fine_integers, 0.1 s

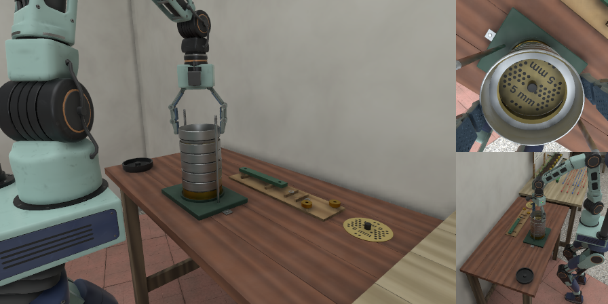R 403 125 212, 0 0 -100, 76 -65 0, 119. Base. Camera -24 -561 373, 59 76 -27, 79 -62 -2
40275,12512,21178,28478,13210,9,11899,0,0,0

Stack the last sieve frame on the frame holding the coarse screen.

40181,12477,20278,28505,13179,45,10956,6,16,0
